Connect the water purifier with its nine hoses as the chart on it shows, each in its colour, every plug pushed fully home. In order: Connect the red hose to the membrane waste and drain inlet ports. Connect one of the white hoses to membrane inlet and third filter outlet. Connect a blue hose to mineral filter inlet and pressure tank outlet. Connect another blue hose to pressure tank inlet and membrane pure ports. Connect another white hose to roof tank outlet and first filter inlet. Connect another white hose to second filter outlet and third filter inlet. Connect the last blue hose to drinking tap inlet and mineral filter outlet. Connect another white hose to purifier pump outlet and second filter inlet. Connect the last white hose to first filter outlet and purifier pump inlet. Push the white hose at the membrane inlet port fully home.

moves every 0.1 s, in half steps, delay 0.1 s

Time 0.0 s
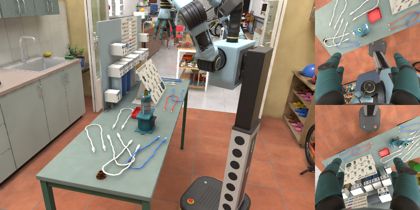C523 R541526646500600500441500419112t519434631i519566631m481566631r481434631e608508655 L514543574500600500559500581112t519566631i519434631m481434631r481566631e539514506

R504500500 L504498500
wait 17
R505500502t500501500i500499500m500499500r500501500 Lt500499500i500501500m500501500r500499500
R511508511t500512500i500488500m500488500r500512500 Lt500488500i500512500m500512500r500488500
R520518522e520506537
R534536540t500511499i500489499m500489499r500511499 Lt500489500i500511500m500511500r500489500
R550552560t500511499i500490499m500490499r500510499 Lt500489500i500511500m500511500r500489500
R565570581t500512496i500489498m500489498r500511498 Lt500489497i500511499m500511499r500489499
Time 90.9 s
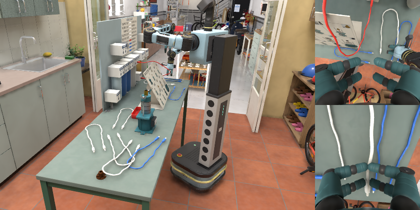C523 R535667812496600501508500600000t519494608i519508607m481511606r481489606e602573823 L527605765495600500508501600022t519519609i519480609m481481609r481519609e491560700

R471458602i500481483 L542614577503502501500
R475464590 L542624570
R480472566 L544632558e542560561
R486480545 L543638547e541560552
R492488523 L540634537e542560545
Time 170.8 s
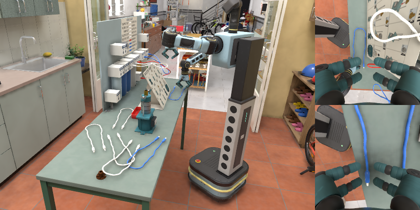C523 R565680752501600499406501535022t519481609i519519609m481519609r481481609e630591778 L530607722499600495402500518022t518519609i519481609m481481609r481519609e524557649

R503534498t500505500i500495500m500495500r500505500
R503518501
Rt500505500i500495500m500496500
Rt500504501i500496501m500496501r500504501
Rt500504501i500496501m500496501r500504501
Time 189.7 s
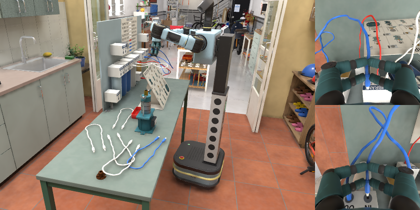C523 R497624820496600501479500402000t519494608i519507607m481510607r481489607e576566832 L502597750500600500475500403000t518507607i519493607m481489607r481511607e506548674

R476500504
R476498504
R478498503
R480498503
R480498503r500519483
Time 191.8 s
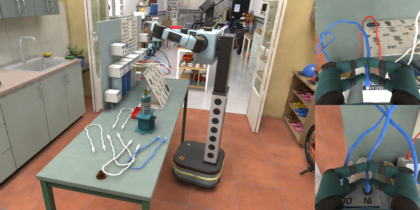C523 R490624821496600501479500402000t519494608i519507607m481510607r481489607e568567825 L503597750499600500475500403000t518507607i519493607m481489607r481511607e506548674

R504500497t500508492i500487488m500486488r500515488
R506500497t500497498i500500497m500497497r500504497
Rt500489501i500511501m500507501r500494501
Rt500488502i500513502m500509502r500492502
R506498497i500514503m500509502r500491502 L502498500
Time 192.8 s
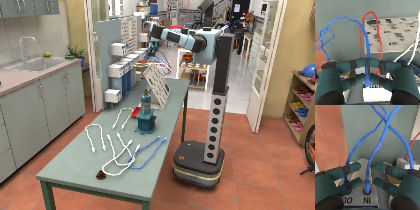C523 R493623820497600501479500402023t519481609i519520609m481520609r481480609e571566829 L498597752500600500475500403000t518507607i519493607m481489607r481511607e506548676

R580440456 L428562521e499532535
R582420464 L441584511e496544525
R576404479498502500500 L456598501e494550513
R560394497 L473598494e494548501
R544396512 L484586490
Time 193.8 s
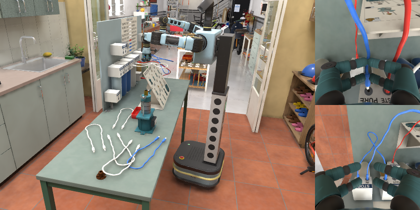C523 R514593816495600500478499402022t519481609i519519609m481519609r481481609e588555838 L482623755501600500474500403000t518507607i519493607m481489607r481511607e505561682

R502496498 L502500498
hold
hold
hold
hold
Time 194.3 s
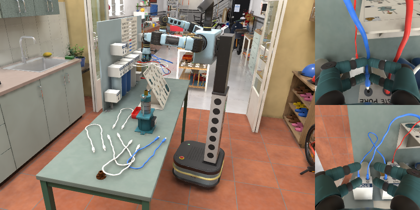C523 R514592816496600500478499402022t519481609i519519609m481519609r481481609e588555838 L482623755500600500474500403000t518507607i519493607m481489607r481511607e505561682

L500500498
L496500499500498502500
L490500499500496502500
L482498501
L478498503
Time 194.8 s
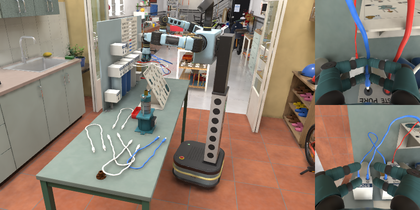C523 R514592816496600500478499402022t519481609i519519609m481519609r481481609e588555838 L481623755499600500475500403000t518507607i519493607m481489607r481511607e505561682

L480498503
L484500502i500518483
L484500500
L484500500
L484500500r500482484
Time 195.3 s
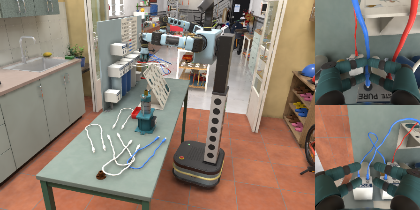C523 R515592816496600500478499402022t519481609i519519609m481519609r481481609e588555838 L478623756499600500476500403000t518507607i519493608m481489607r481511607e505562685

hold
L486498500
L484498500
L482500501
L482500501
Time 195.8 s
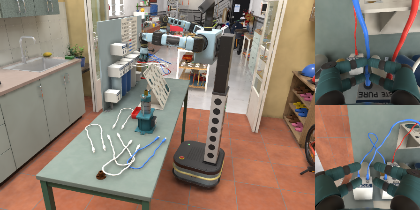C523 R515592816496600500478499402022t519481609i519519609m481519609r481481609e588555838 L477623757499600500476500403000t518507607i519493608m481489607r481511607e506562686

L480500501
hold
hold
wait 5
L480502501
L478504501
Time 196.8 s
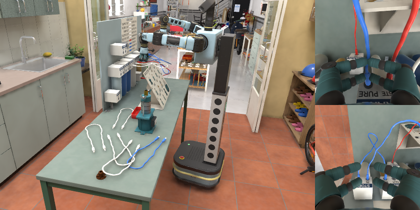C523 R516591816496600500478499402022t519481609i519519609m481519609r481481609e587555838 L477623757499600500476500403000t518507607i519493607m481490607r481511607e506563686

hold
L478506499
hold
hold
hold
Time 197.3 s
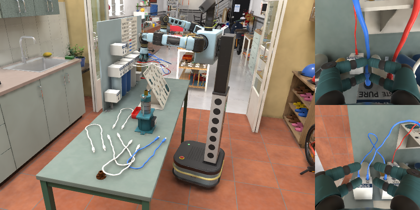C523 R516591816495600500478499402022t519481609i519519609m481519609r481481609e587555838 L476624757498600500476500403000t518507607i519493607m481490607r481511607e506563686

L486502500
L484502500
hold
L482502501
hold
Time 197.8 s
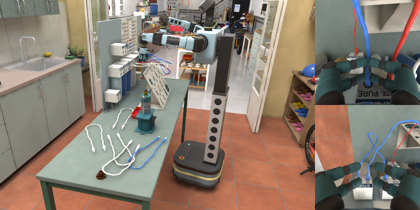C523 R515591816496600500478499402022t519481609i519519609m481519609r481481609e587555838 L475624757498600500476500403000t518507607i519493607m481490607r481511607e506563687

hold
L494504499500500500500
L497502496t500490492i500515486m500516487r500484487
L501502494500500498500t500499497i500504494m500507494r500493494
Lt500509501i500492500m500495501r500505501
Lt500512502i500488502m500492502r500508502
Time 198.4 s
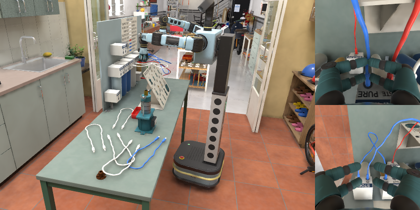C523 R514592816496600500478499402022t519481609i519519609m481519609r481481609e587555838 L476624757498600501476500403000t518508607i519493607m481489607r481511607e505563686

Lt500512503i500487503m500491503r500509503
L503498495t500506502i500491502m500492502r500506502
L509492495i500497501m500497501r500502501
L514482496t500499500
L519466495i500501500m500501500
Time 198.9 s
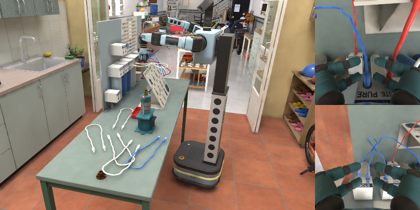C523 R514592816496600500478499402022t519481609i519519609m481519609r481481609e588555838 L476624756499600500476500403024t518520610i519480609m481480609r481520609e505563685

L526448496
L532426499500500498500
L538408500
L539404502e508454503
L535408503500502498500
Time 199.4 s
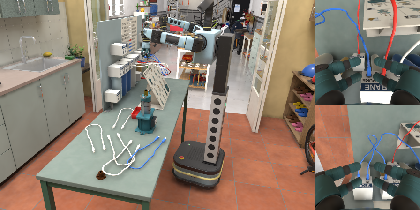C523 R514592816496600500478499402022t519481609i519519609m481519609r481481609e588555838 L482608757499600501476500403022t518519609i519481609m481480609r481519610e506555683

L527428502
L518448501
L510470499
L506486499500500498500
hold
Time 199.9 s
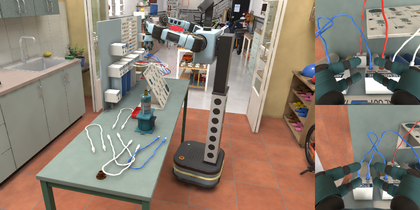C523 R514592816496600500478499402022t519481609i519519609m481519609r481481609e588555838 L486597757500600500475500403022t518519609i519481609m481480609r481519610e507550683

hold
hold
R508496497500492500500 L507494495500492500500
R515492494500482500500 L515486494500482500500
R527486490500466500500 L527476490500464500500
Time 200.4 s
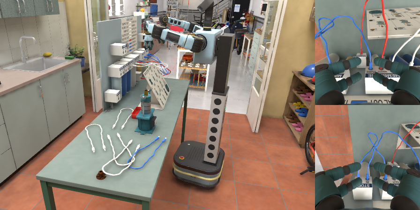C523 R515592816496600500481499402022t519481609i519519609m481519609r481481609e588555838 L487597757500600500477500403022t518519609i519481609m481480609r481519610e507550684

R538480482502450498500 L536468487500450500500
R546478469502434498500 L545464477500432500500e503472477
R550478452501422496500 L548462469500420498500e504470469
R548480430501414496500 L543468459500412498500e504470459
R544484413501410494500 L537474452501408496500
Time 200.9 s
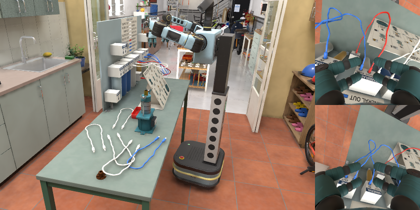C523 R523588810497600500523500403022t519481609i519519609m481519609r481481609e592555840 L495590754500600500521500402022t518519609i519481609m481480609r481519610e507546679

R537488397503408493500 L531480447501406496500
R534492388503408493500e461484480 L526486444503406495500
R533494384503408493500e455472472 L524488442503408495500
R532494386505410493500e453466467 L524490442503410495500
R529494397505418495500e453472467 L522490446501418496500
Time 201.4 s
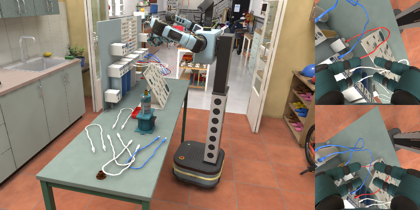C523 R531586789501600502579501439022t519481609i519519609m481519609r481481609e587552837 L500586743501600503579501438022t518519609i519481609m481481609r481519610e508542667

R527496411503430495500e455480466 L520492455501428496500
R520496432502448498500 L515494467502446498500
R513498454500464498500 L509496478500462498500
R508500475500480500500 L506496487
hold
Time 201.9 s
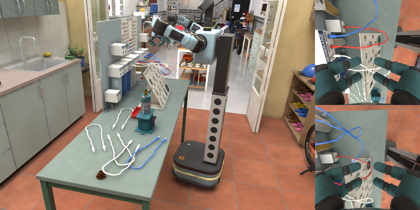C523 R535585773501600505598500478022t519481609i519519609m481519609r481481609e579548831 L503585735501600505598500478022t518519609i519481609m481481609r481519610e509540657

L504498497500498500500
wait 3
L502500500
hold
L502500502
R504498501
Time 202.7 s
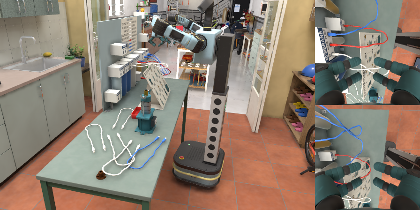C523 R535585772501600505598500480022t519481609i519519609m481519609r481481609e578548830 L504585735501600505598500480022t518519609i519481609m481481609r481519610e509540656

hold
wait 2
R502500498
hold
B500503500
B500508500
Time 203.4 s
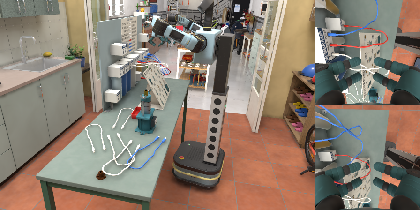C523 R535585773501600505598500480022t519481609i519519609m481519609r481481609e578548830 L504585735501600505598500480022t518519609i519481609m481481609r481519610e509540657

B500514500
B499520499
B499526499
B499531499
B499536500
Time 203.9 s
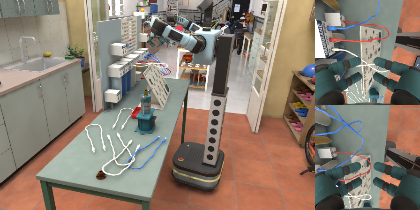C523 R533585765501600505598500480022t519481609i519519609m481519609r481481609e575548822 L501585728501600505598500480022t518519609i519481609m481481609r481519610e506540649

L502500498 B499541499
B499546499
B498550499
B498554499
B498557499
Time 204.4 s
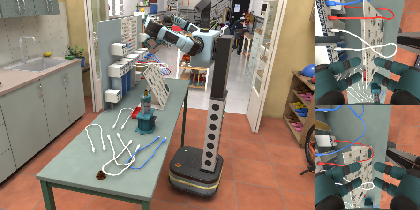C523 R525585744501600505598500480022t519481609i519519609m481519609r481481609e567548801 L493585706501600505598500479022t518519609i519481609m481481609r481519610e498540627

B498560499
B498563499
B499565498
B498567498
B498568499
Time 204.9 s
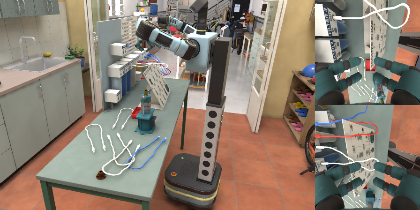C523 R513585713501600505598500479022t519481609i519519609m481519609r481481609e556548770 L481585675501600505598500479022t518519609i519481609m481481609r481519610e486540597

B498568499
B498568498
B498568498
B498567499
B498565499
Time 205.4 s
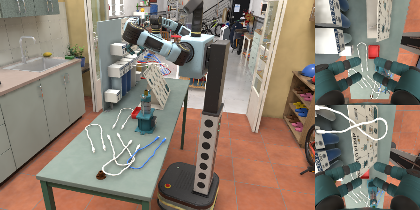C523 R500585678501600505598500478022t519481609i519519609m481519609r481481609e543548735 L468585641501600505598500478022t518519609i519481609m481481609r481519610e472540563

B498564499
B498561498
B499558498
B499555499
B498551499
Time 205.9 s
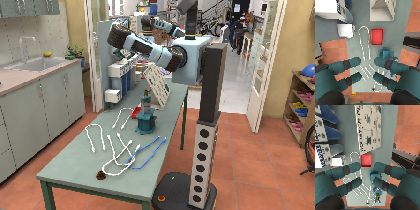C523 R488585646501600505598500478022t519481609i519519609m481519609r481481609e532548704 L455585610501600505598500478022t518519609i519481609m481481609r481519610e459540532

B498547499
B499543499
B499538499
B499532499
B499527500
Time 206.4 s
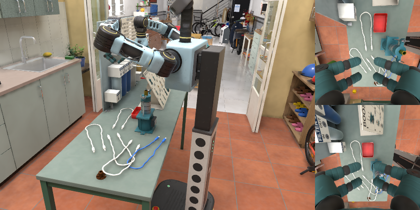C523 R479585623501600505597500478022t519481609i519519609m481519609r481481609e523548681 L446585587501600505597500477022t518519609i519481609m481481609r481519610e450540509

B499522500
B500516500
B500510500
hold
hold
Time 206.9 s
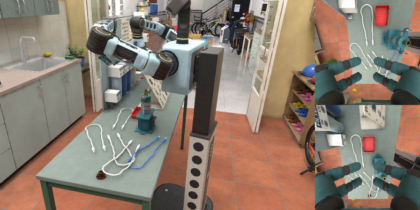C523 R474585613501600505597500478022t519481609i519519609m481519609r481481609e519548670 L442585577501600505597500477022t518519609i519481609m481481609r481519610e446540499

hold
R510496490500496500500 L502512500500496500500
R514494477500492500500 L497528494500492500500
R520492466500488500500 L494556491500486500500
R524492461500484500500 L492582489500484500500
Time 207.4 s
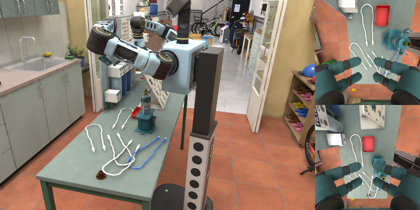C523 R476585613501600505598500479022t519481609i519519609m481519609r481481609e518547670 L442587577501600505598500479022t518519609i519481609m481481609r481519610e445540498

R524492463500484500500 L495612493500486500500
R523492468498486500500 L497636494500488502500e485546496
R517494479 L499650496500492502500e484552503
L501656496e485556507
R506498497500498500500 L502660498e484566513
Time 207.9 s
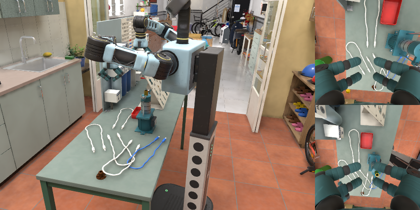C523 R480583606500600505599500489022t519481609i519519609m481519609r481481609e516546668 L440611576500600504599500489022t518519609i519481609m481481609r481519610e443549498

L504660497e487564517
L504652497
L504640497
L502616498502498502500
L502592498
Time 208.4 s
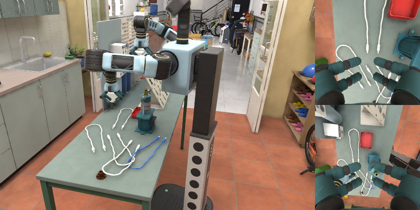C523 R480583605500600505600500490022t519481609i519519609m481519609r481481609e516546668 L440644576501600504599500490022t518519609i519481609m481481609r481519610e440563502

L502562498
L502538500
L502518500
hold
hold
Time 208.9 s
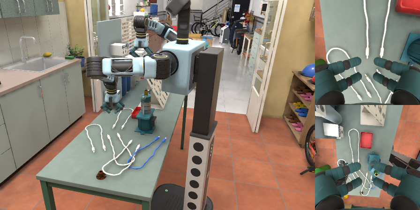C523 R480583605500600505600500490022t519481609i519519609m481519609r481481609e516546668 L440658576500600505600500491022t518519609i519481609m481481609r481519610e439570504

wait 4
L502498498
hold
hold
L502498500
hold
hold
L503512506498500500500
L504530513e500510533
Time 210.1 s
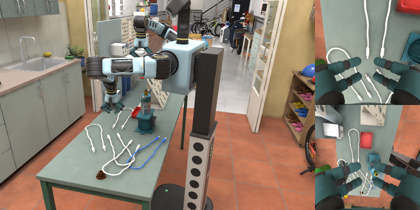C523 R480583605500600505600500490022t519481609i519519609m481519609r481481609e516546668 L440658576500600505600500491022t518519609i519481609m481481609r481519610e439570504

L506558525496502501500e502530548
L506578533496502501500e507544562
L506590533494502501500e511556565
L507592529e515556562
L505584519
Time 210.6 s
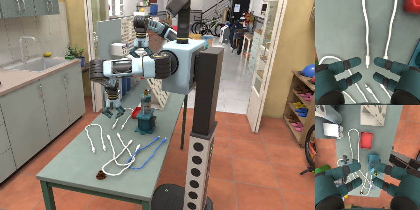C523 R480583605500600505600500490022t519481609i519519609m481519609r481481609e516546668 L441671581501600502599500490022t518519609i519481609m481481609r481519610e440576514

L506572509
L502552502
L502534500t500495500i500505500m500505500r500495500
L502518498
L502514498500500500500t500495500i500505500m500505500r500495500
